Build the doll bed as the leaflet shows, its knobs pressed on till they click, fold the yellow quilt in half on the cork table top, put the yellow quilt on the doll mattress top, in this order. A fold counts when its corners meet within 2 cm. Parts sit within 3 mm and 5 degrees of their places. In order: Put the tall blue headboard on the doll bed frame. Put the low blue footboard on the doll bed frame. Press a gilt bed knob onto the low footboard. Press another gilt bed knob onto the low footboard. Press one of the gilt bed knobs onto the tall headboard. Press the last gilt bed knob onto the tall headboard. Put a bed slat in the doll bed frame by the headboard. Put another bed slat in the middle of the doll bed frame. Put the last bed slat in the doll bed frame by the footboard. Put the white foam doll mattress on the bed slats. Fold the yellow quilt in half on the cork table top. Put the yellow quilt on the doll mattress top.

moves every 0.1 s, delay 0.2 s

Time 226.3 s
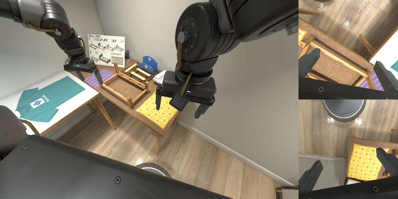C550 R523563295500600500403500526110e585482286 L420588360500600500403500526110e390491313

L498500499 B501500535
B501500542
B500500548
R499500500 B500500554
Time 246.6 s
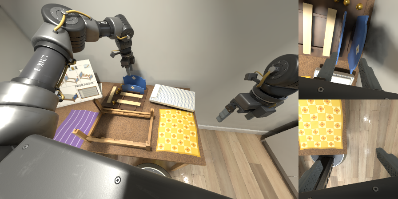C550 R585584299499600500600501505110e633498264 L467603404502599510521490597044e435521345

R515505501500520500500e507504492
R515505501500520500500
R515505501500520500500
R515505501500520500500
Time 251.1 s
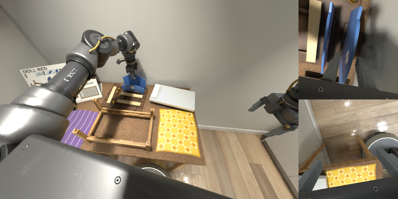C550 R623597302500600500492500400110e649513249 L470620414502599510519490598026e450538347

hold
L499500500500500500494
hold
L500500500500500500495
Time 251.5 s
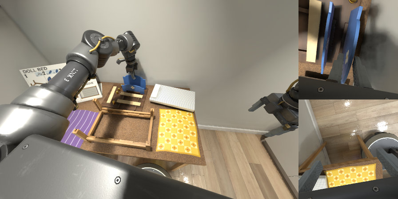C550 R623597302500600500492500400110e649513249 L470620414502599510519490598014e450538347

hold
L500500499500500500497
hold
hold
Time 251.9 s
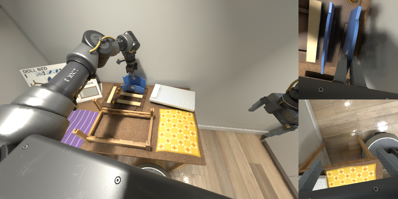C550 R623597302500600500492500400110e649513249 L470620414502599510519490598007e451538347

hold
hold
L500491501
L500480499
L498467492500500500500
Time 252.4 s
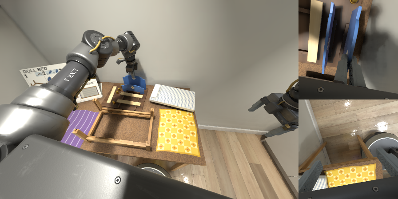C550 R623597302500600500492500400110e649513249 L470620413502600509519491598006e451538347

L497458484499500500500
L495451478496500501500
L495447475492500501500
L496445480492501501500e513466489
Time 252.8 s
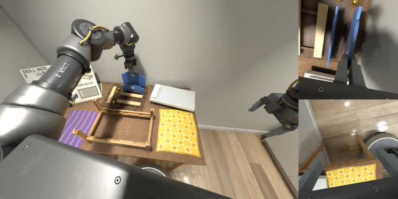C550 R623597302500600500492500400110e649513249 L469611411501600509519491598005e446528346

L497446486495502501500e510463486
L489458480498508501500e483459485
L480473470499515501500e456462484
L474487464500519500500
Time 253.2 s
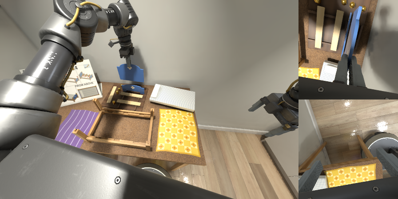C550 R623597302500600500492500400110e649513249 L467587402500600500521500598005e447513342

L473494463500520499500
L474498463499520499500
L476498464499520500500
L477498464499520500500
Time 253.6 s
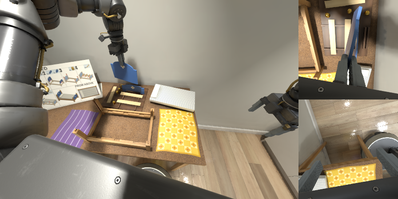C550 R623596302500600500492500400110e649513250 L459579389500600501544499590005e427501336

L475498463499520500500
L474498463499520500500e462493478
L474498464500520500500e464494477
L475498463500520500500e464497477
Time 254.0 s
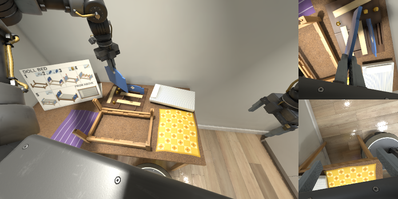C550 R623597302500600500492500400110e649513249 L448579374500600500568500574005e407498328

L475498463499520500500e465500477
L475498464499519500500e467501476
L475499464499519500500
L475499464500519500500
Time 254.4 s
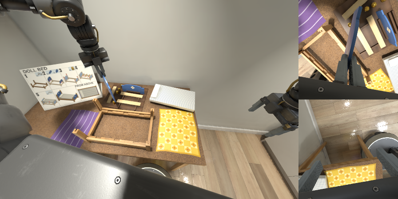C550 R623596302500600500492500400110e649513249 L438578359500600501586500551005e392496319

L475498463500520500500
L474498463499520501500
L475498464499520501500e471511473
L475498464499519500500e472512471
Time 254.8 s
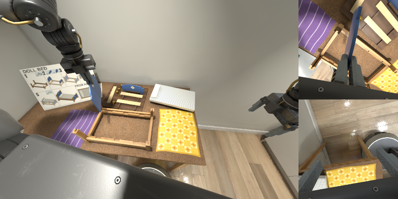C550 R623596302500600500492500400110e649513249 L427577344500600501597499525005e378499308

L476499465499518500500e475508468
L481503472500515500500e481506473
L487507481500511501500e487506483
L493506491e494505493
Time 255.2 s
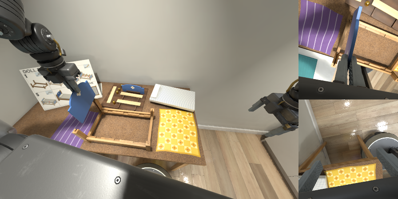C550 R623596302500600500492500400110e649513249 L417577329500600500600500498005e366504295

L498502498e498501498
L500500500499500500500
hold
hold
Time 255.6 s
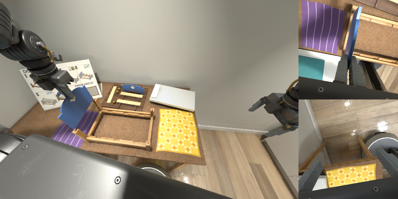C550 R623596302500600500492500400110e649513249 L413579324500600501599500488005e362506291

L499506501
L498512502500500499500
L499512502
L499508500
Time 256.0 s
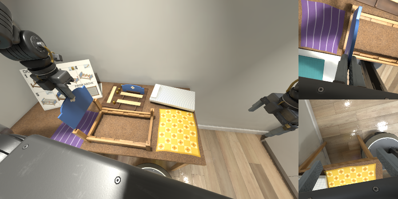C550 R623596302500600500492500400110e649513250 L413580324500600500599500488005e362506292

L500504499
hold
hold
hold
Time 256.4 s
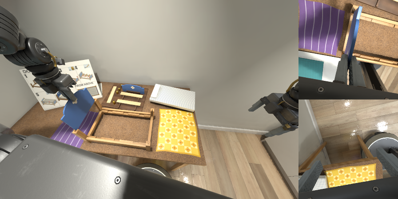C550 R623596302500600500492500400110e649513249 L413584324501600500599499487005e361510292

hold
L500513500
L500526500e496522511
L500535500e495528513
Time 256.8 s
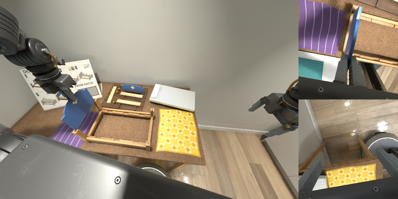C550 R623596302500600500492500400110e649513249 L413584324501600500599499488005e361509292

L499536500e495528511
L499537500
L500535499
L501527499
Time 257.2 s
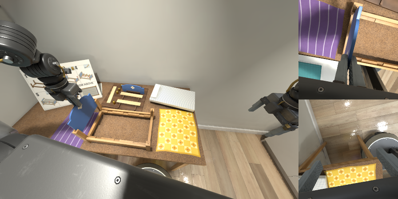C550 R623596302500600500492500400110e649513249 L413597324500600500599499487005e360519297

L501520500
L500514500
L500511500
L500506499
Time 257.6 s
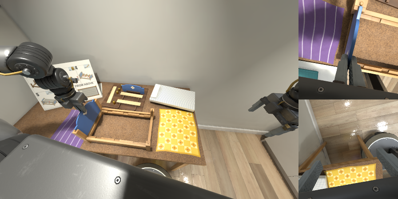C550 R623597302500600500492500400110e649513249 L413609324500600500599500487005e360525300

hold
hold
L500501500500500500525
hold
hold
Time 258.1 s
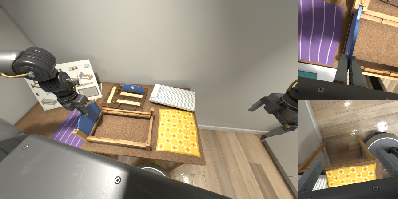C550 R623597302500600500492500400110e649513249 L413612324500600500599500487005e360526301

hold
hold
hold
hold
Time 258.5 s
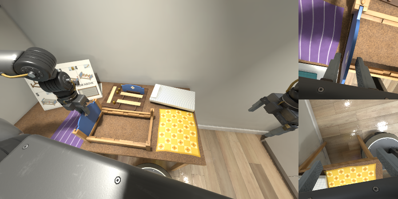C550 R623597302500600500492500400110e649513249 L413612324500600500599500487030e360526301

hold
L500485500
L501471501500499500513
L507470509500494500500
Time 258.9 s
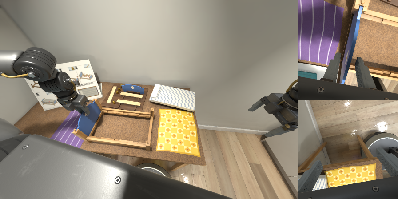C550 R623597302500600500492500400110e649513249 L413612324500600500599500487030e360526301

L515480517500488500500
L520492525500484500500
L522501529500482500500
L523505529500481500500
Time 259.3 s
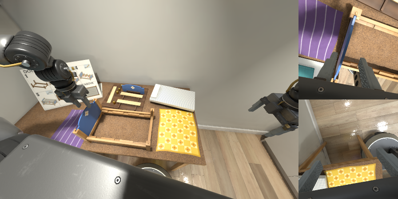C550 R623596302500600500492500400110e649513250 L417601329501600500600499499043e362520302

L523505528500481500500
L523505528500482500500
L523505528500482500500e525500525
L523505528500481500500
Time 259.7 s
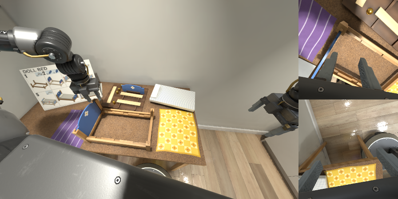C550 R623597302500600500492500400110e649513249 L427603341500600500597500526043e374514314

L522505528501481500500
L522505528501481500500
L523505528501481500500
L523505528500482500500
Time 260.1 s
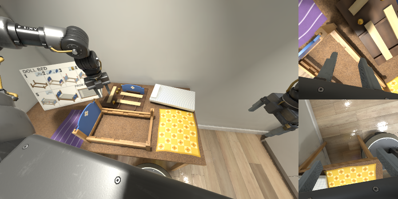C550 R623596302500600500492500400110e649513249 L436605353500600500586500551043e385514324

L523505529500482500500
L523505528500481500500
L522505528501481500500
L522504528501481500500e531504515
